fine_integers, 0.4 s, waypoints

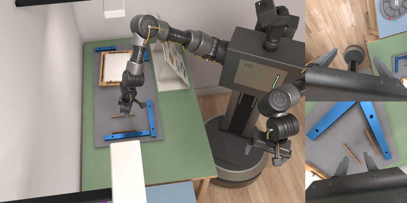R 427 -571 874, 0 -12 -99, 98 17 -2, 46. L 581 88 1160, 0 0 -100, 0 -100 0, 110. Base. Camera 1184 -72 2166, -54 -25 -80, -39 92 -2
42714,-57136,87411,19688,23464,-1439,4598,58139,8842,116044,31413,10,3,11000,0,0,0

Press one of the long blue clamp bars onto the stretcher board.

50336,-54278,86357,16292,26741,-270,4598,58087,8807,116054,31413,8,-2,11000,1,1,0
